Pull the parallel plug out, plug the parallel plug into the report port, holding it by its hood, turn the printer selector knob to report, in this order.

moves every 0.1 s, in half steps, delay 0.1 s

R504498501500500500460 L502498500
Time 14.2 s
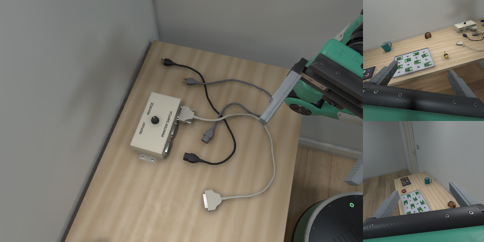C564 R535587280438520424422490562110e576665347 L589640167416540537551535579110e697674105

R498510508500504498500
R489528520501510494500
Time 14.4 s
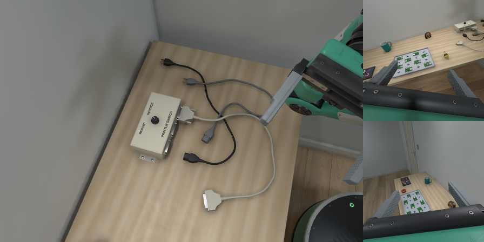C564 R535588281437520425423491563085e577666347 L589640167416540537551535579110e697674105

R482550533502516490500
R476566544503522488500
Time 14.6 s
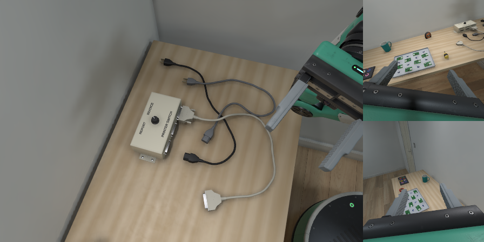C564 R532594285433523429426493567070e580670347 L589640167416540537551535579110e697674105

R470578551501526486500
R470584555501528484500
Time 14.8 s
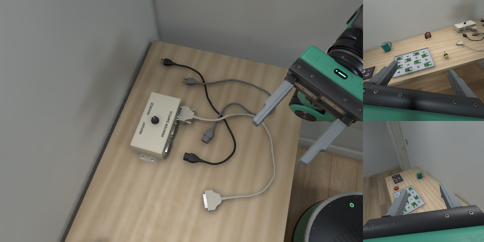C564 R529603290428527436433497574070e585676346 L589640167416540537551535579110e697674105

R469584557504528482500
R469586559504530482500
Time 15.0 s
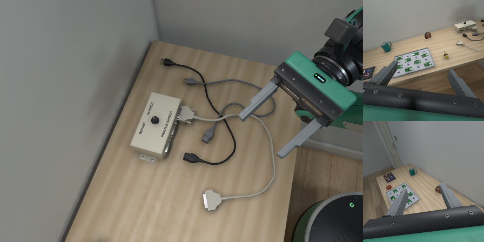C564 R525612297424532444441500581070e590682345 L589640167416540537551535579110e697674105

R469586559504530482500e545544489
R471586557504530482500e543538489
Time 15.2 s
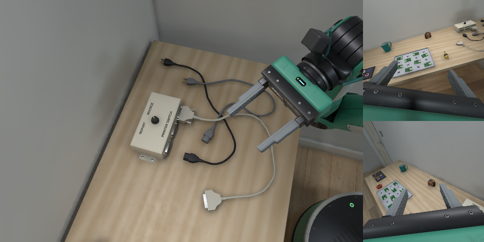C564 R521622303420538453450502587070e596687344 L589640167416540537551535579110e697674105

R471586557503530484500
R471586557503528484500
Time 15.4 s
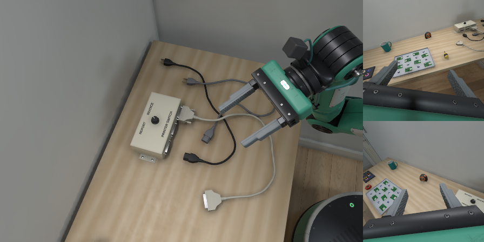C564 R518632310418544463461504592070e601691343 L589640167416540537551535579110e697674105

R471584557504528482500
R471584557504530482500
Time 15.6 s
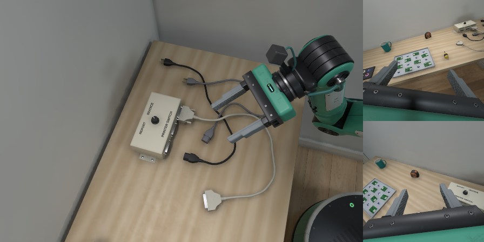C564 R514641316418549472471505596070e606693343 L589640167416540537551535579110e697674105

R473584558501530484500
R473586558501528484500
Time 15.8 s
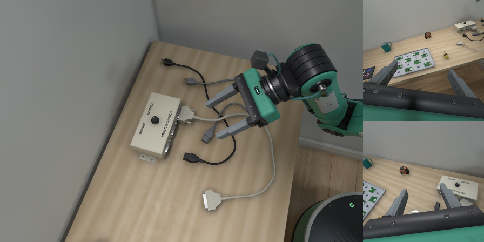C564 R511651322418555482482506598070e609695343 L589640167416540537551535579110e697674105

R473586558503528484500e519514490
R473584558503528484500e511512488
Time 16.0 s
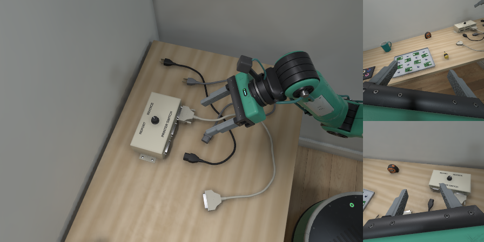C564 R507661329420560491493506600070e612697342 L589640167416540537551535579110e697674105

R473584558504530482500
R475584556504530482500
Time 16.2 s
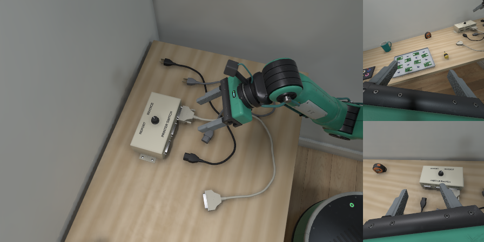C564 R504671335424565501505504600070e613698341 L589640167416540537551535579110e697674105

R478578553503528484500e505492515
R479572549503524486500e510472549 L504498499
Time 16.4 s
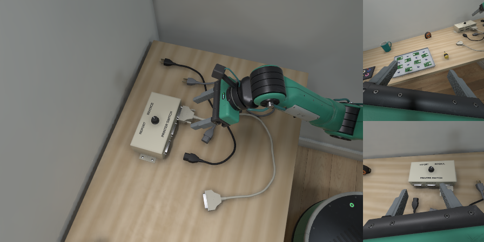C564 R501680341429570509515503599070e614698343 L589640167416540537551535579110e697674105

R482560543503522488500e509462561
R489544532502516492500e503464550
